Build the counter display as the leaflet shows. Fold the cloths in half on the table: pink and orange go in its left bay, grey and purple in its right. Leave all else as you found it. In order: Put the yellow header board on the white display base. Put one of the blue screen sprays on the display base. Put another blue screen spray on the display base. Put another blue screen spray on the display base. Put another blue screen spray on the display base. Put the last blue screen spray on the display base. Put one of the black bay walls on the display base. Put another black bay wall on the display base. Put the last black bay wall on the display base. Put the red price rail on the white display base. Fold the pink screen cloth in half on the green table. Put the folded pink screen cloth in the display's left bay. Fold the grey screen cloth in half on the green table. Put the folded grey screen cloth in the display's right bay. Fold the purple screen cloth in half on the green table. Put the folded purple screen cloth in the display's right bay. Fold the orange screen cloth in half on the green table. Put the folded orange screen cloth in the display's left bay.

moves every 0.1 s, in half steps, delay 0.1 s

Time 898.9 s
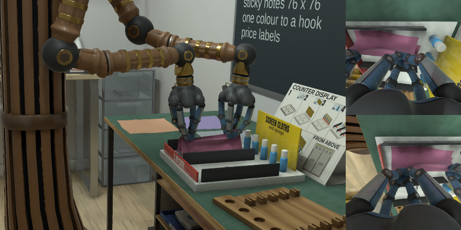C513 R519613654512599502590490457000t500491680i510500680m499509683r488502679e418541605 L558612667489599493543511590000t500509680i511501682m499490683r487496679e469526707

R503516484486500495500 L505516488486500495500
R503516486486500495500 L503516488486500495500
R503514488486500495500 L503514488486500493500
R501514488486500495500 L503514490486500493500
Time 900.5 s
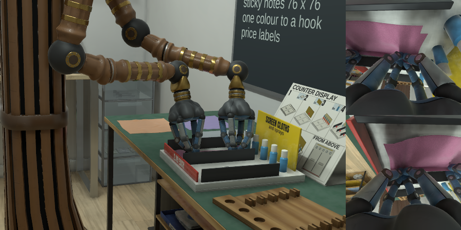C513 R523624643523593471587467464000t500491680i510500680m499509683r488502678e422542605 L562624657500593463546533583000t500509680i511502682m499490683r487496679e465529710

R496498500
Ri469499478
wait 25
Rt500522486i471499479m501462476r527497482 Lt500478486i467498476m501536476r528504481
Rt500511491i483499487m501477486r516497489 Lt500489491i481498485m501522484r516504488
Rt500494497i504499496m501503496r498498497 Lt500506497i501498494m501499494r499504497
Rt500491497i515500500m501514496r488498500 Lt500514500i516498500m501486498r488504500
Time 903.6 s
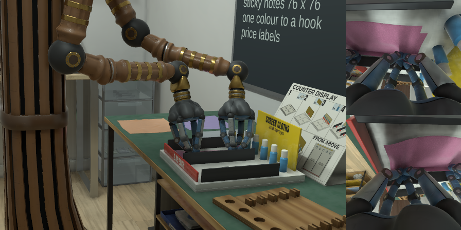C513 R523624643523593470587467464000t500490679i510500679m500508683r488502678e422542605 L562624657500593463546533583001t500510679i512502681m499489682r487497678e465529710

Rt500486500i516500501m500518498r486498502 Lt500516501i514498499m501480500r486503502
Rt500487502m500518499 Li513499500m501485499
Rt500493501i505500500m500508499r496500501 Lt500503500i504500499m500495499r496500501
Rt500499500i501500500m500502499 Lm500501499
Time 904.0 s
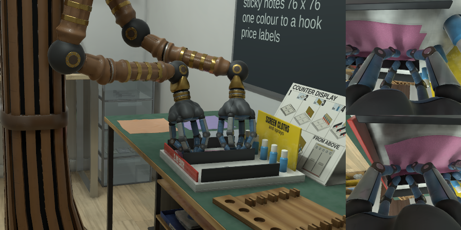C513 R523624643523593470587467464030t500475679i525500679m500525679r475500679e422542605 L562624657500593463546533583033t500526679i525500678m500473679r475500679e465529710

Rt500501500i499500500m500499500r501500500 Li499500500
L496498502
R498498502 Lm500501500
R500498504 L496496502
R500496504 L494496502
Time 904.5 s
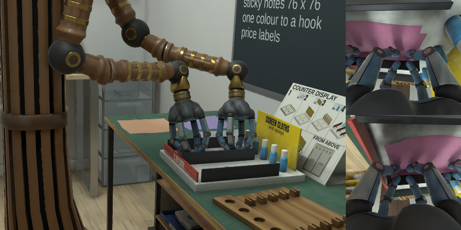C513 R523624643523593470587467464030t500475679i525500679m500525679r475500679e422542605 L562624657500593463546533583030t500525679i525500678m500475679r475500679e465529710

R500494504 L492496501
R502492504 L492492501
R502490504502500500500 L492488501502500500500
R502486504506500502500 L492486501504500502500
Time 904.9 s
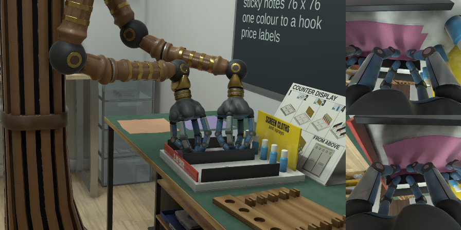C513 R524623644523593471587467464030t500475679i525500679m500525679r475500679e423542605 L561622657500593463546533583030t500525679i525500678m500475679r475500679e463530711

R500480504508500503500 L492482499508500503500
R500474504512500503500 L494474502512500505500
R498468506518500505500 L496468504517500507500e513488483
R495462508521500508500 L495460508521500508500e518486479
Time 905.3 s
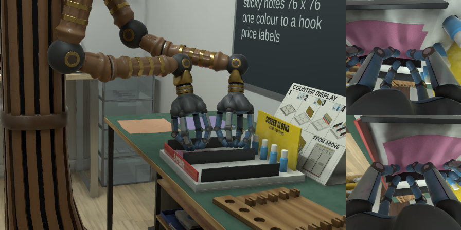C513 R524618645521595478588472461030t500475679i525500679m500525679r475500679e422542605 L559618658498595470544528585030t500525679i525500678m500475679r475500679e463530710

R495456512523500510500 L493454512523500508500
R493456514523500510500 L493454516525500510500
R491460517521500508500 L493458517523500510500
R491466515519500507500 L493466517519500507500
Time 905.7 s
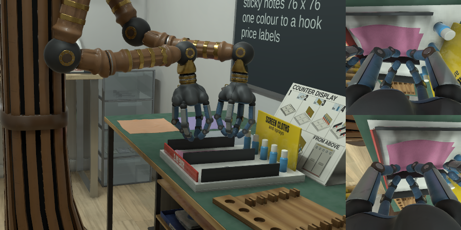C513 R523609648515599496589485458030t500475679i525500679m500525679r475500679e419541605 L558609661492599487543515589030t500525679i525500678m500475679r475500679e466528707

R493478514514500505500 L493476514514500505500
R495488510506500502500 L495486510508500505500
hold
R498496502 L498496502
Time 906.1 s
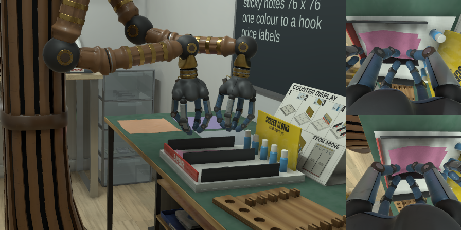C513 R522605651512599504590491457030t500475679i525500679m500525679r475500679e418541605 L557605664489599496542509590030t500525679i525500678m500475679r475500679e468526705

hold
hold
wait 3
R498498504 L496498504
hold
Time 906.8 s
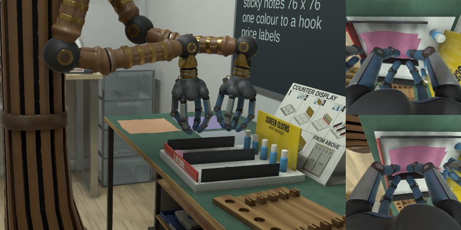C513 R522605651512599504590491457030t500475679i525500679m500525679r475500679e418541606 L557605664488599496542509590030t500525679i525500678m500475679r475500679e469526705

hold
hold
R501498492t500496500i504500500m500504500r496500500
R505498482500500502500t500490500i510500500m500510500r490500500
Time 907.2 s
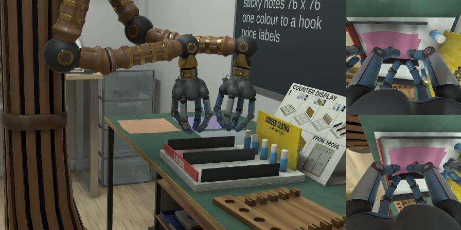C513 R522605651512599504590491457030t500475679i525500679m500525679r475500679e419541606 L557605664488599496542509590030t500525679i525500678m500475679r475500679e468526705

R508498473
R513496465500500502500
R515494455498500504500
R520494445
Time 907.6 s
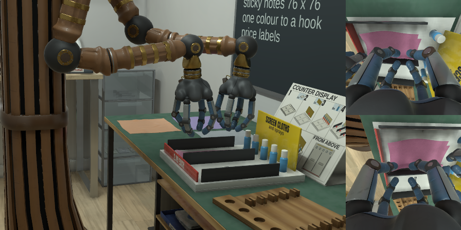C513 R524604644510599504590493457049t500465679i534500679m500534679r466500679e419541606 L557605664488599496542509590030t500525679i525500678m500475679r475500679e468526705

R523494436498500504500 L492500501500500498500
R526494428498500506500 L484502503
R528492426498500504500 L474504504502500496500
R530492424498500504500 L467506506502500494500
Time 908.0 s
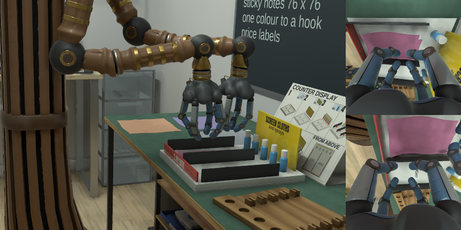C513 R530603629506600503590495457050t500465679i535500679m500535679r465500679e423542607 L555605664490599496542508590030t500525679i525500678m500475679r475500679e467527706

R530492424498500506500 L459508507502500494500
R528494428496502506500 L455508507502500494500
R525494434496502504500 L453510507503500492500
R520494441 L453512507503502492500
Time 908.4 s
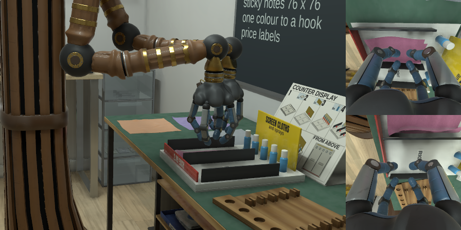C513 R536602612502600501590498457050t500465679i535500679m500535679r465500679e430544608 L547607666495600498543504590030t500525679i525500678m500475679r475500679e456533709

R518494451498500502500 L459510507502502494500
R513494461498500504500 L465506505502500496500
R510496473 L474504504
R505498480 L482504503500500498500
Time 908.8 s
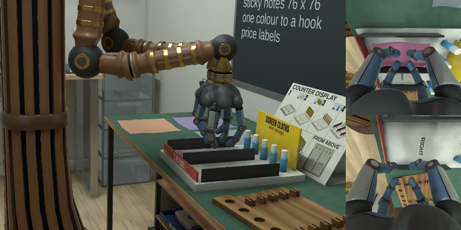C513 R540601601500600501590500457050t500465679i535500679m500535679r465500679e436545609 L539609667499600500543501590030t500525679i525500678m500475679r475500679e446538712

R503498490498500500500 L490502501500500498500
hold
hold
hold
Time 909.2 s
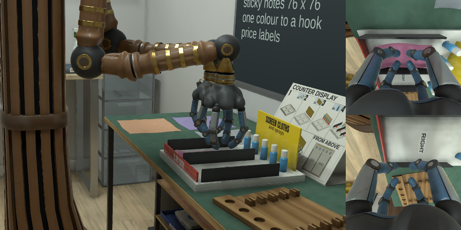C513 R541601599500600500590500457050t500465679i535500679m500535679r465500679e438545609 L537610667500600500543500590030t500525679i525500678m500475679r475500679e443539713

Lt500507499i505500500m500495500r495500500
Lt500511501i507500501m500494500r493500501
Lt500518505i512500504m500488504r488500504
Lt500518505i512500504m500488504r488500504
Lt500519504i512500504m500488504r488500504
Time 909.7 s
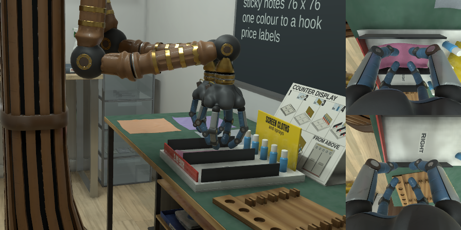C513 R541601600500600500590500457050t500465679i535500679m500535679r465500679e438545609 L537610667500600500543500590048t500537680i532500680m500469680r468500680e443539712

Lt500519503i512500503m500488503r488500503
Lt500519502i512500503m500488503r488500503
Lt500519500i512500502m500488502r487500502
Lt500519500i513500502m500487502r487500502
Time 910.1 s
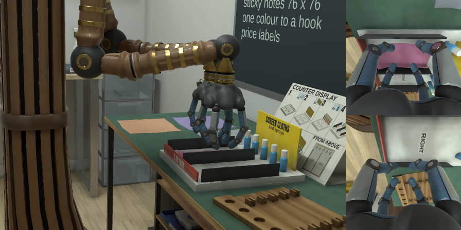C513 R541601600500600500590500457050t500465679i535500679m500535679r465500679e438545609 L537610667500600500543500590088t500562686i547500684m500454685r453500685e443539712

Lt500519498i513500501m500487501r487500501
Lt500519497i513500501m500487501r487500501
Lt500519496i513500500m500487500r487500500
Lt500516496i511500500m500488500r489500500
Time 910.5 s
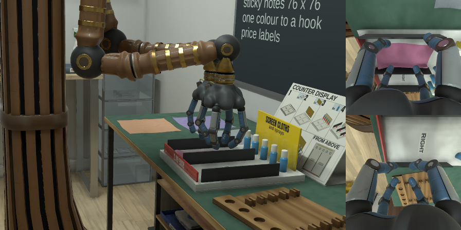C513 R541601600500600500590500457050t500465679i535500679m500535679r465500679e438545609 L537610667500600500543500590128t500586684i562500686m500438686r437500687e443539712

Lt500516496i518500499m500482499r483500499
Lt500520492i536500493m500464493r464500493
Lt500528485i553500483m500447483r447500483
Lt500524484i552500477m500447477r448500477
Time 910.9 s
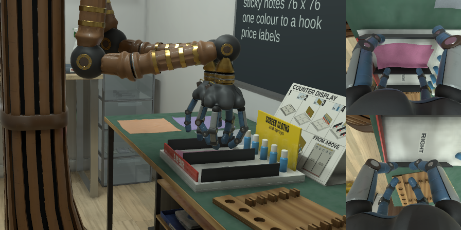C513 R541601600500600500590500457050t500465679i535500679m500535679r465500679e438545609 L537610667500600500543500590174t500609678i585500685m500416685r415500686e443539712

Lt500518486i535500481m500464481r465500481
Lt500509493
hold
Lr498500498
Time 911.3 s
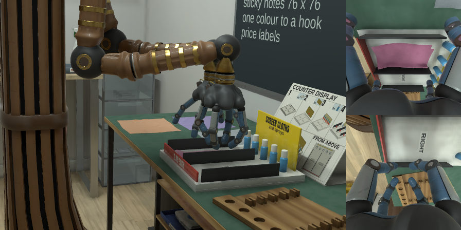C513 R541601600500600500590500457050t500465679i535500679m500535679r465500679e438545609 L537610667500600500543500590195t500629666i636500663m500364663r364500664e443539712

Lt500502497r499500499
hold
Lt500500499
L498504502
L498512502
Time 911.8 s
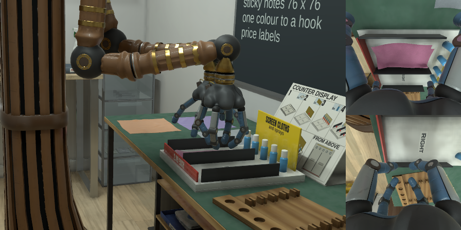C513 R541601600500600500590500457050t500465679i535500679m500535679r465500679e438545609 L537610667500600500543500590195t500637659i637500662m500362662r362500662e443539712

L498520500
L498528500
L496536502
L496540502
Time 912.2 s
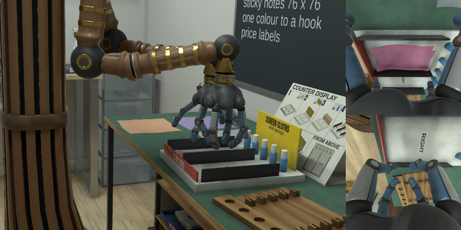C513 R541601600500600500590500457050t500465679i535500679m500535679r465500679e438545609 L538614667500600500543500590195t500637659i637500662m500362662r362500662e444539712

L498542502
L498542502
L496536502
L498528502
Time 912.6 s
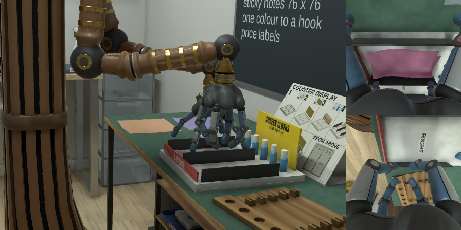C513 R541601600500600500590500457050t500465679i535500679m500535679r465500679e438545609 L537624667499600500543500590195t500637659i637500662m500362662r362500662e445539712

L498520502
L498514502
L498508502
hold
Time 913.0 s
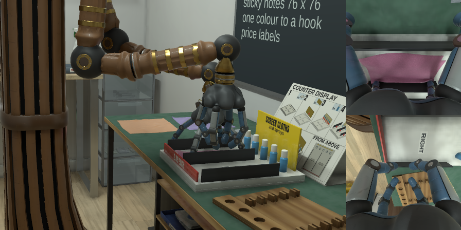C513 R541601600500600500590500457050t500465679i535500679m500535679r465500679e438545609 L537630667500600500543500590195t500637659i637500662m500362662r362500662e445538712

hold
L498500500
L498504500
L498506500
L496506502
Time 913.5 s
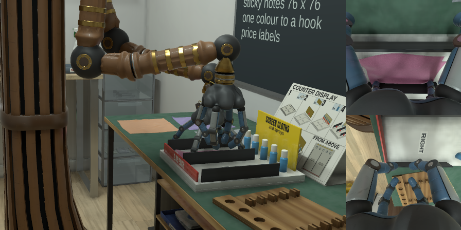C513 R541601600500600500590500457050t500465679i535500679m500535679r465500679e438545609 L537631667500600500543500590195t500637659i637500662m500362662r362500662e445538712

L496504502
hold
hold
L498500502
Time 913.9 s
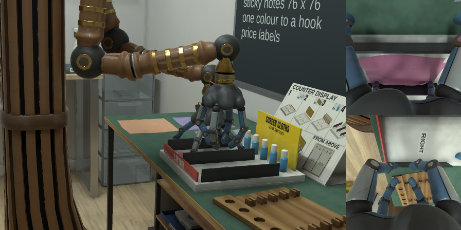C513 R541601600500600500590500457050t500465679i535500679m500535679r465500679e438545609 L537632667500600500543500590195t500637659i637500662m500362662r361500661e445538712

L498500504
L496500506
L495500510
L493500514
L491500515
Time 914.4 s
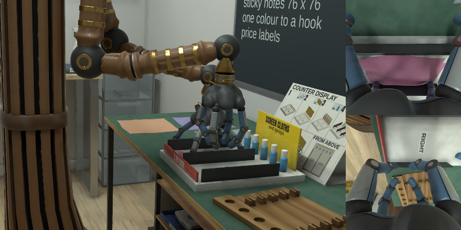C513 R541601599500600500590500457050t500465679i535500679m500535679r465500679e438545609 L537632668500600499543500590195t500637659i637500662m500361662r361500661e445539712

L491500515r501500501
L491500517m500501500
L491500517r502500501
L493500517
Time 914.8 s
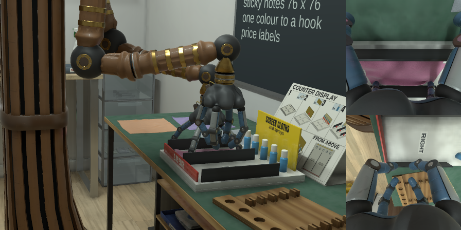C513 R541601600500600500590500457050t500465679i535500679m500535679r465500679e438545609 L536632672500600499543500590195t500637659i637500662m500361661r361500661e442540714

L493500516
L491500513
L493500512r501501500
L495496508
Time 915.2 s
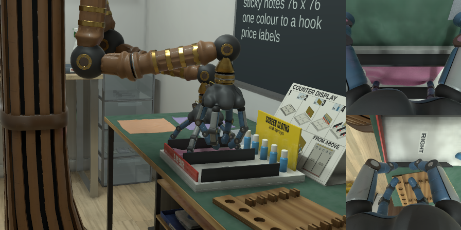C513 R541601600500600500590500457050t500465679i535500679m500535679r465500679e438545609 L535632675500600499543501590195t500637659i637500662m500363662r362500662e440541715

L496488504
L498476500m500499499r499500499
L500460500r497500498
L500448498
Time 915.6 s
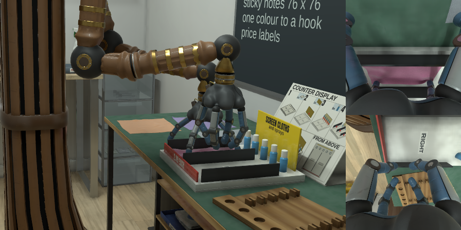C513 R541601600500600500590500457050t500465679i535500679m500535679r465500679e438545609 L534629676500600500543500590195t500637659i637500662m500363662r365501663e439541716

L498444498
L498446498
L498458498
L500474498
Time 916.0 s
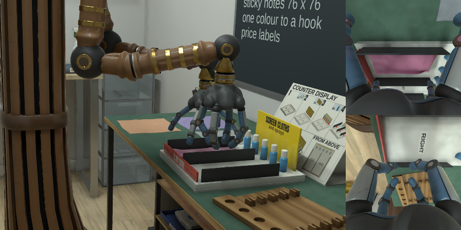C513 R541601600500600500590500457050t500465679i535500679m500535679r465500679e438545609 L534618675500600500543500590195t500637659i637500662m500363662r363500662e438541716

L498488500
L498494500
hold
hold
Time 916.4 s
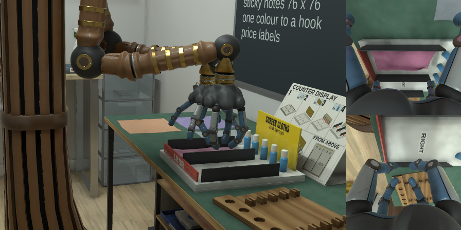C513 R541601600500600500590500457050t500465679i535500679m500535679r465500679e438545609 L535614675500600500543500590195t500637659i637500662m500363662r363500662e438541716

hold
Lt500499501i500500501m500500501r500499500
Lt500492507i493500505m500507505r506500505
Lt500483514i482500512m500517512r517500511
Lt500476517i476500515m500524515r524500515
Lt500480513i479500512m500521512r521500512
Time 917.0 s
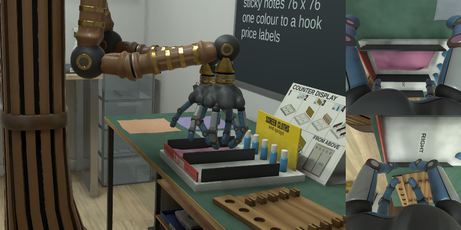C513 R541601600500600500590500457050t500465679i535500679m500535679r465500679e438545609 L534614675500600500543500590195t500625669i627500670m500373670r373500670e438541716

Lt500489507
hold
hold
hold
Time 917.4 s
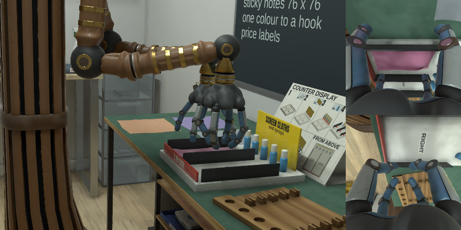C513 R541601600500600500590500457050t500465679i535500679m500535679r465500679e438545609 L534614675500600500543500590195t500609679i610500679m500390679r390500679e438541716

Rt500495500i505500500m500505500r495500500 Lt500495500i494500500m500506500r506500500
Lt500489500i488500500m500511500r511500500
Lt500490500i489500500m500511500r511500500
Lt500492499i489500499m500510499r511500499
Lt500494500i489500500m500511500r511500500
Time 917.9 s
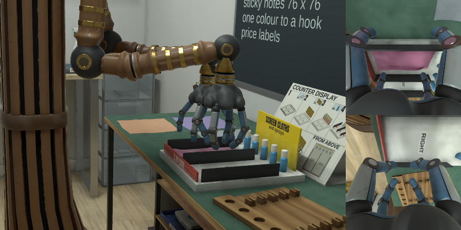C513 R541601600500600500590500457059t500461679i539500679m500539679r461500679e438545609 L534614675500600500543500590179t500599679i599500679m500401679r401500679e438541716

Lt500494500i489500500m500511500r511500500
Lt500494500i488500500m500512500r512500500
Lt500493500i489500500m500511500r512500500
Lt500492500i488500500m500511500r512500500
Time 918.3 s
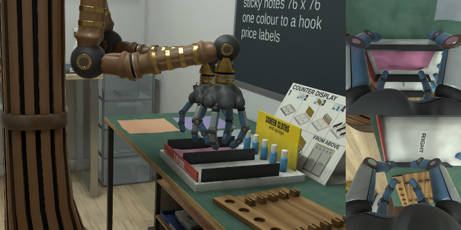C513 R541601600500600500590500457059t500460679i540500679m500540679r460500679e438545609 L534614675500600500543500590154t500590679i584500679m500416679r416500679e438541716

Lt500492500i488500500m500512500r512500500
Lt500491500i488500500m500512500r512500500
Lt500491500i488500500m500512500r512500500
Lt500491500i488500500m500512500r512500500
